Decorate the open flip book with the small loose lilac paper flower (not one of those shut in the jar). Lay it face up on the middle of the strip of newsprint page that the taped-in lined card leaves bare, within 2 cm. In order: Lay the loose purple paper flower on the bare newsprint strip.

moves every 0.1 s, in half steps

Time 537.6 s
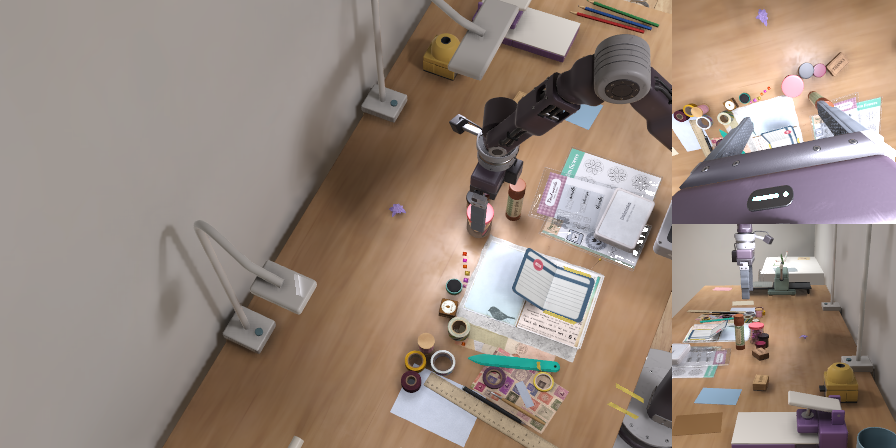C560 R537850456500600500547500588110e573735439

R500500500500500500489
R492504504500496502500
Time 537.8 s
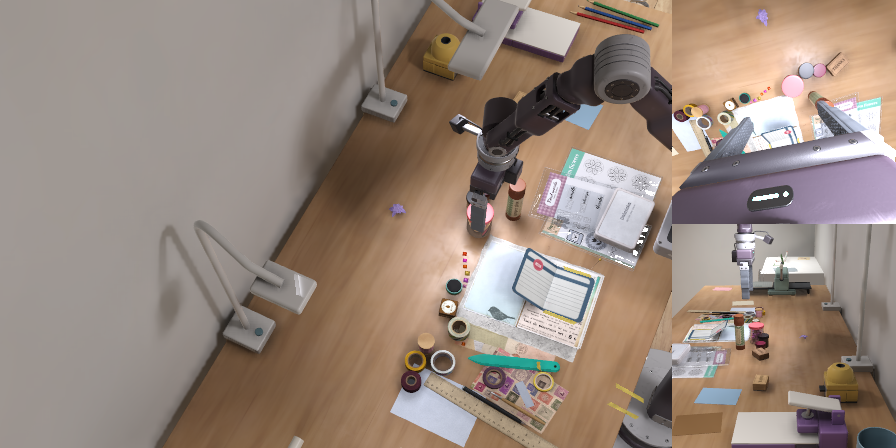C560 R537850456500600500546500589110e573735439

R481510511500492504478
R465516520500484508500
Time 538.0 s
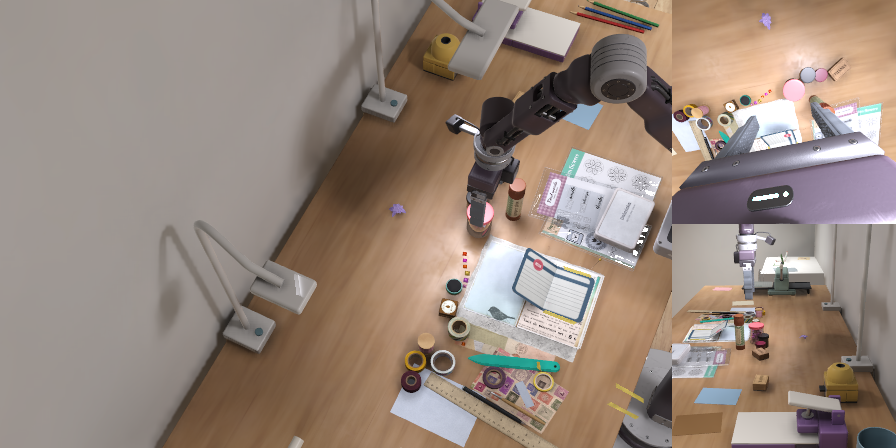C560 R535851457499600500544501590090e572736440

R451522527499476514488
R443526529499470518500
